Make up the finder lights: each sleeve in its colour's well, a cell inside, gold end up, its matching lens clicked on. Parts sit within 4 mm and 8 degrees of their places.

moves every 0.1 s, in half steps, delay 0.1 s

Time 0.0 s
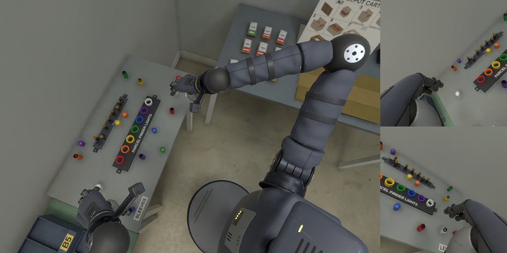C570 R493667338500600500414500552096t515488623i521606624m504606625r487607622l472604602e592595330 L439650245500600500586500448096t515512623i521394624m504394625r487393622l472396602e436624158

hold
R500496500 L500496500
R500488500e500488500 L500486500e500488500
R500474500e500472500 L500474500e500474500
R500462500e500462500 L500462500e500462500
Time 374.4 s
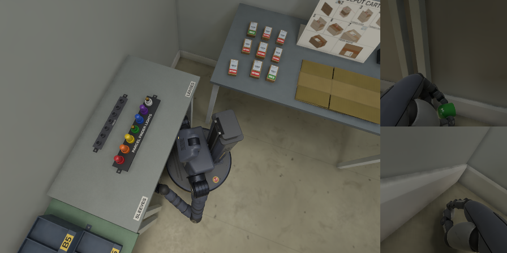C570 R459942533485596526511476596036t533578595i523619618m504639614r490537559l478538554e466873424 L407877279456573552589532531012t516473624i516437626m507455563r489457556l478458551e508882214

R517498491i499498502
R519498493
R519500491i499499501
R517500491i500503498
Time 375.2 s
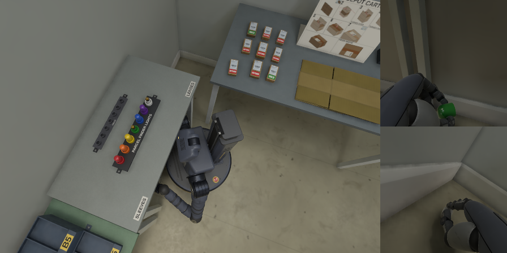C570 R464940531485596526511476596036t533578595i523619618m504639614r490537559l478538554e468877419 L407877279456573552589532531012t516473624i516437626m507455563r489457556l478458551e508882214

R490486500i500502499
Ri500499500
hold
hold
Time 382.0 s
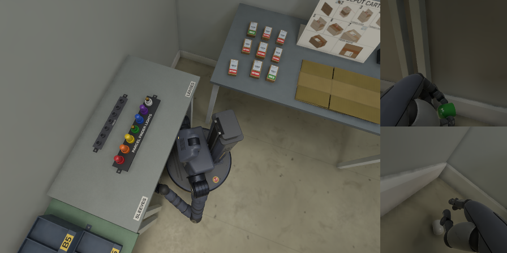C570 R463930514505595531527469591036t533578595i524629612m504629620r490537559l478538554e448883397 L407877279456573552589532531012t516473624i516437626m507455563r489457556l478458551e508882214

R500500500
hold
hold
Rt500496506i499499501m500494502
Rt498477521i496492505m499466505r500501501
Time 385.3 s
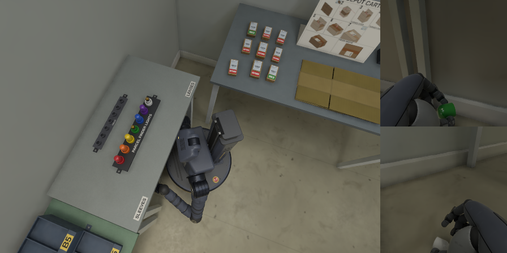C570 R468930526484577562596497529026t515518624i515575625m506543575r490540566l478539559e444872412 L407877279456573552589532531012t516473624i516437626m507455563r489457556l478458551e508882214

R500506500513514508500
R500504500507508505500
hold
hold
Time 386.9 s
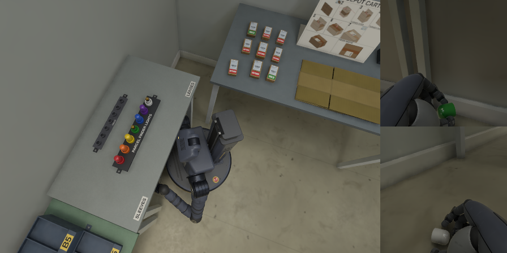C570 R468940525486571569598500520026t515518624i515575625m506543575r490540566l478539559e452876413 L407877279456573552589532531012t516473624i516437626m507455563r489457556l478458551e508882214

Rt500505500i500496500
R500498500
Rt500505500i500496500
Rt500504500i500496500
Rt500504500i500496500
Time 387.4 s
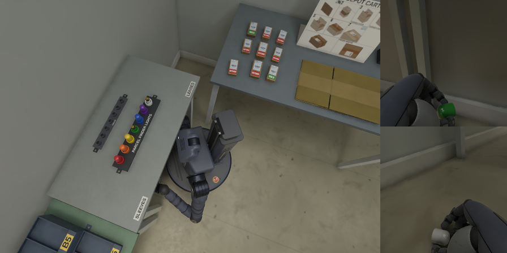C570 R468939525486571569598500520018t515524624i515570625m506543575r490540566l478539559e452876413 L407877279456573552589532531012t516473624i516437626m507455563r489457556l478458551e508882214

Rt500504500i500496500
Rt500504500i500496500
Rt500504500i500496500
Rt500504500i500496500
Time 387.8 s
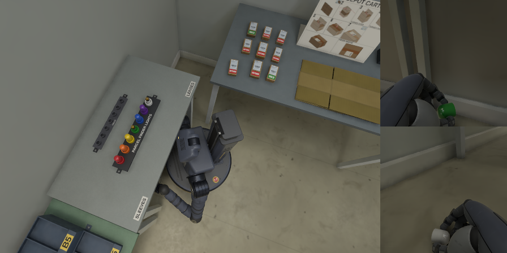C570 R468939525486571569598500520012t516528625i516566626m506543575r490540566l478539559e452876413 L407877279456573552589532531012t516473624i516437626m507455563r489457556l478458551e508882214

Rt500502499i500498499
Rt500506498i500494498m500500498r500501499l501500499
Rt500510497i501491497m500500497r500500497l501500497
Rm500500497
Ri501491498m500500497r500500497
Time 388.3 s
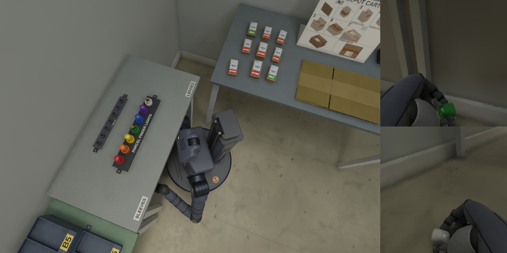C570 R468939525486571569598500520010t515529624i515565625m506543572r490540564l479539558e452876413 L407877279456573552589532531012t516473624i516437626m507455563r489457556l478458551e508882214

Rm500500497r500500497l500500498
Ri501491498m500500497r500500497l500500498 Lt502488497
Rt501510497i502490497m500500497r500500497l500501498
Rt501511497m500500497r500500497l500501498
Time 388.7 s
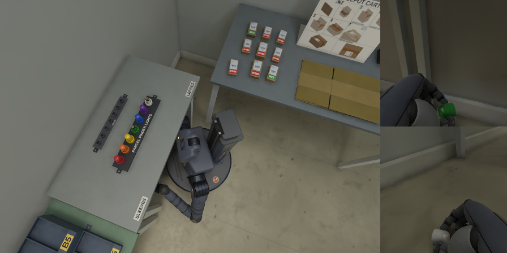C570 R468939525486571569598500520010t515529624i515565625m506544569r490540561l479540555e452876413 L407877279456573552589532531012t516473624i516437626m507455563r489457556l478458551e508882214

Rm500500497l500501498
Rm500500497r500501498l500501498
hold
Rm500501498r499501499l500501498
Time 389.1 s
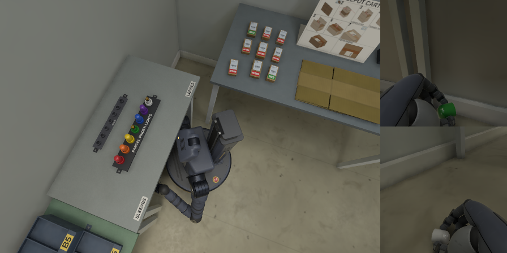C570 R468939525486571569598500520010t515530624i516565625m507544564r490541557l478542551e452876413 L407877279456573552589532531012t516473624i516437626m507455563r489457556l478458551e508882214

hold
Rm500501498r499501499
R500498500
R500494500
R500488500r500502499
R500482500
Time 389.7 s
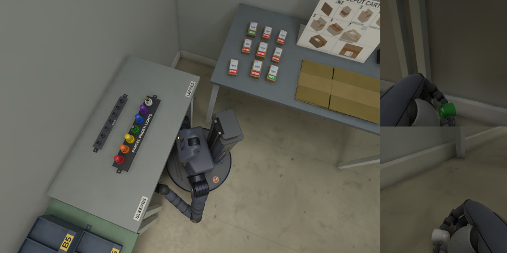C570 R468939525486571569598500520010t515530624i516565625m507545562r490542556l478542551e451876413 L407877279456573552589532531012t516473624i516437626m507455563r489457556l478458551e508882214

R500476500
R500472500
R500476500e477490495
R500488500
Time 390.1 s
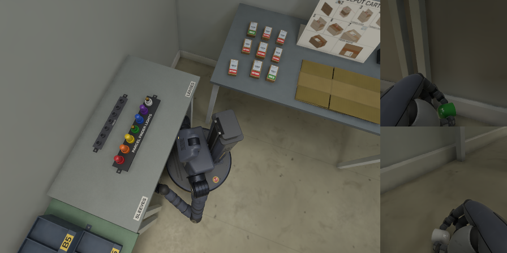C570 R468933525486571569598500520010t515530624i516565625m507545562r490543556l478542551e446875411 L407877279456573552589532531012t516473624i516437626m507455563r489457556l478458551e508882214

R500496500
hold
hold
R512486502504502497500
R527470506508504497500
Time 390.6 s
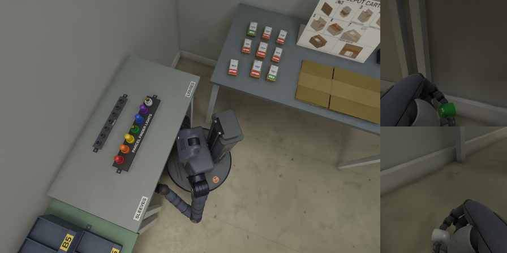C570 R468932525486571569598500519010t515530624i516565625m507545562r490543556l478542551e446874411 L407877279456573552589532531012t516473624i516437626m507455563r489457556l478458551e508882214

R542450508510504497500
R550438507512504496500
R552430506515506494500e487494496
R549426505515506494500e488494498
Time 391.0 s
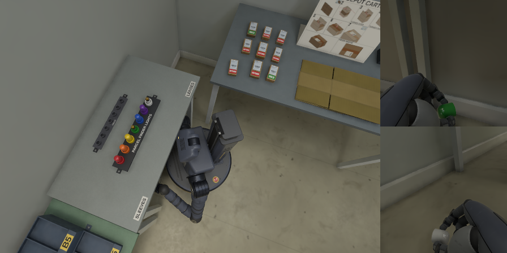C570 R477921527491565575599496516010t515530624i516565625m507545562r490543556l478542551e444874410 L407877279456573552589532531012t516473624i516437626m507455563r489457556l478458551e508882214

R543422504515504492500e488494498
R540420500515502490500
R536420497513502490500
R534418495510502488500
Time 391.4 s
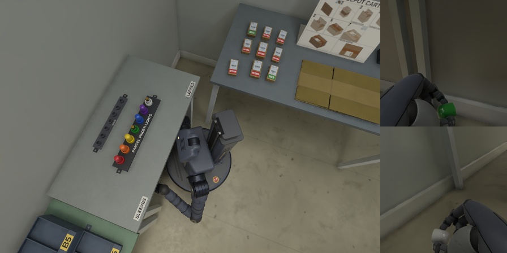C570 R487904528496557582598488513010t515530624i516565625m507545562r490543556l478542551e441872409 L407877279456573552589532531012t516473624i516437626m507455563r489457556l478458551e508882214

R531416491510502486500
R526416488510502486500
R524416484507502483500
R523416480503502481500
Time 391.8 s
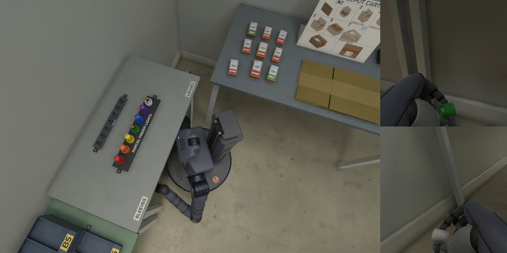C570 R493885526503551586597477510010t515530624i516565625m507545562r490543556l478542551e439872408 L407877279456573552589532531012t516473624i516437626m507455563r489457556l478458551e508882214

R523418476501502480500t502511498i500490498
R522418472501504478500
R521420466497506478500
R521422462494508477500
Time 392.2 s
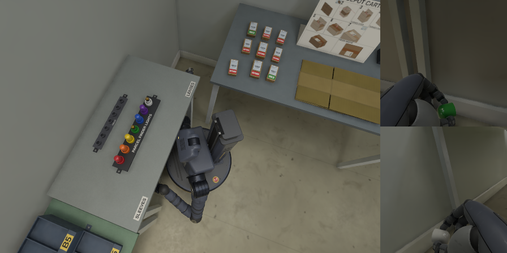C570 R499867521513549586592462508010t516530624i515565625m507545562r490543556l478542551e437871406 L407877279456573552589532531012t516473624i516437626m507455563r489457556l478458551e508882214

R522424458492510475500
R520430457490510477500 Lt500489497i501512496
R516444461493508481500
R512460470494506487500
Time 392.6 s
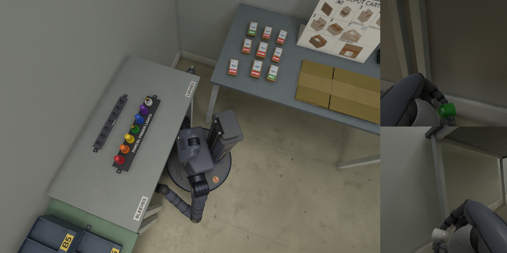C570 R504850511528551581584446504010t516530624i515565626m507545562r490543556l478542551e436871405 L407877279456573552589532531012t516473624i515438625m507455563r489457556l478458551e508882214

R506480485497504492500
hold
R500500500t500510497i502489497
hold
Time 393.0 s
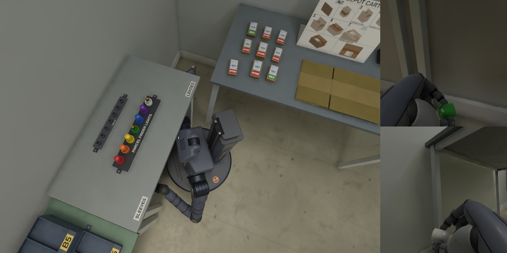C570 R505848509531551580582443504010t516530624i515565626m507545562r490543556l478542551e436871404 L407877279456573552589532531012t515473624i515438625m507455563r489457556l478458551e508882214

R502498498
R504488487497504496500
R508476474493506491500
R511460456488510488500
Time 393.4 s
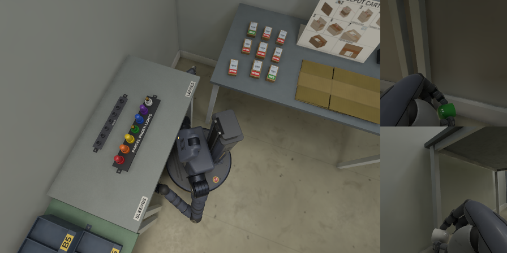C570 R506846507534551579581442503010t516530624i515565625m507545562r490543556l478542551e435871404 L407877279456573552589532531012t515473624i515438625m507455563r489457556l478458551e508882214

R515450441483514484500
R516450433481516483500
R513456429479518485500
R509462426480518489500e488496490
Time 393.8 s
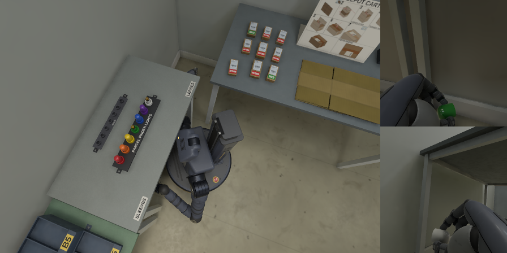C570 R510836493548556568574433503010t516530624i515565625m507545562r490543556l478542551e432870402 L407877279456573552589532531012t515473624i515438625m507455563r489457556l478458551e508882214

R506468422479518493500e486496488
R502476421477518495500
R496484420478518499500
R486494419479516505500
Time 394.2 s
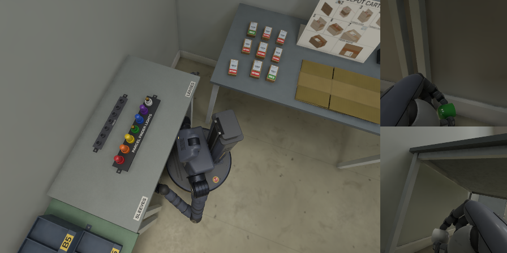C570 R511830476559563551571430504010t516530624i515565625m507545562r490543556l478542551e428868399 L407877279456573552589532531012t515473624i515438625m507455563r489457556l478458551e508882214

R478500420479516511500
R470506424480514517500
R461510429483512521500
R452510435486510524500
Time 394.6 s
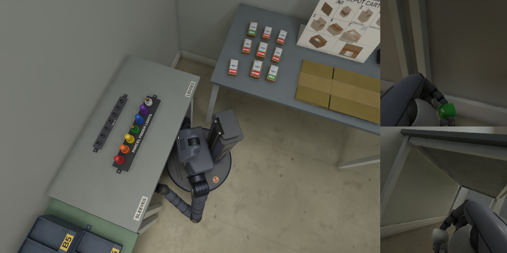C570 R506831458557575535578438507010t516530624i515565625m507545562r490543556l478542551e421863391 L407877279456573552589532531012t515473624i515438625m507455563r489457556l478458551e508882214

R444510440488508526500
R441506444492508529500
R437502447495508531500t499510497
R440496451497508531500
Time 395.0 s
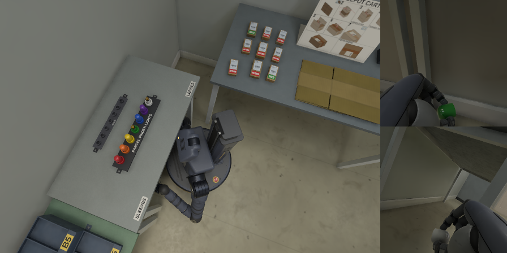C570 R494833444542587526589455506010t516530624i515565625m507545562r490543556l478542551e413856383 L407877279456573552589532531012t515473624i515438625m507455563r489457556l478458551e508882214

R445490456499508531500
R454488465500508524500
R468490475501506518500
R484494488
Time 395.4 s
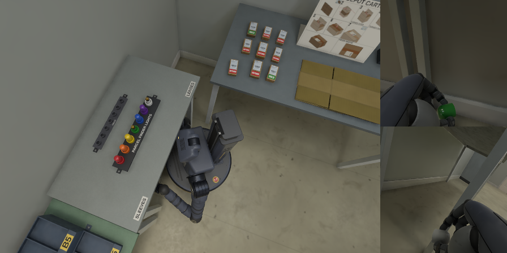C570 R483831434526594523596473501010t514530624i515565625m507545562r490543556l478542551e408848379 L407877279456573552589532531012t515473624i515438625m507455563r489457556l478458551e508882214

R495498497
Rt502510497
hold
R498498500500500502500
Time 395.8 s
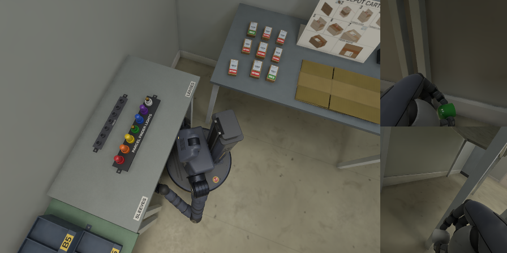C570 R481831433524594523597475501010t514530624i515565625m507545562r490543556l478542551e408848379 L407877279456573552589532531012t515473624i515438625m507455563r489457556l478458551e508882214

R489488496505500503500 Lt501487496i502510497
R480474491513502506500
R465458483522500511500
R452446479526498514500
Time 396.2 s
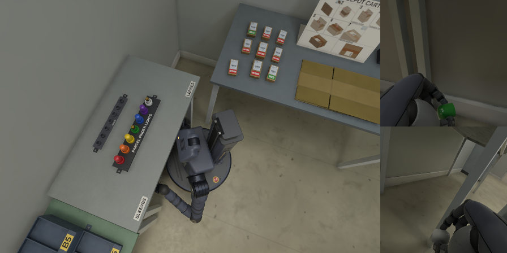C570 R478827432520594529598479498010t515530624i515565625m507545562r490543556l478542551e407845377 L407877279456573552589532531012t515473624i516437626m507455563r489457556l478458551e508882214

R448440476529496516500
R446440476530492514500
R445440474530488512500
R445442472528486508500
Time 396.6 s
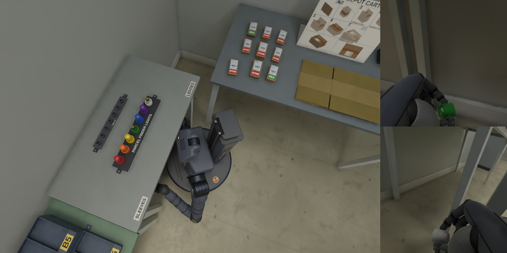C570 R465812427507585552600491501010t515530624i515565625m507545562r490543556l478542551e405841371 L407877279456573552589532531011t515472624i516437626m507455563r489457556l478458551e508882214

R447446470527484506500
R448448467529484504500
R450452467528482500500
R450456465528480498500
